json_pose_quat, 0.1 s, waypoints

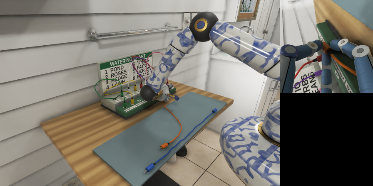R 603 13 45, 44 -83 -35, 42 53 -74, 15, tips 0 -15 147, 13 8 147, -13 8 147. Base. Camera -53 631 446, 76 -50 -42, -56 -83 -1
{"arm": {"position": [0.603, 0.013, 0.045], "rotation": [0.311, 0.073, 0.818, -0.479], "gripper": 0.015, "thumb": [0.000, -0.015, 0.147], "index": [0.013, 0.008, 0.147], "middle": [-0.013, 0.008, 0.147]}, "base": [0.000, 0.000, 0.000]}

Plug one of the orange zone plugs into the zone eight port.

{"arm": {"position": [0.603, 0.014, 0.045], "rotation": [0.311, 0.071, 0.822, -0.473], "gripper": 0.000, "thumb": [0.000, -0.010, 0.147], "index": [0.010, 0.006, 0.147], "middle": [-0.011, 0.006, 0.147]}}
